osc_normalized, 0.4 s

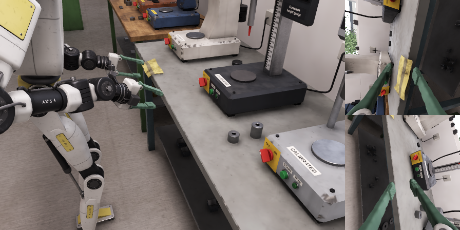R 334 -227 963, 77 41 -48, 53 0 85, 41. L 358 212 895, 95 0 -30, -30 1 -95, 56. Camera 128 -1146 1499, 24 80 -54, 96 -29 0

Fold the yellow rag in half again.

[0.000, 0.000, 0.000, 0.000, 0.000, 0.000, 0.34, 0.089, -0.005, -0.167, -0.009, -0.262, 0.002, 0.09]
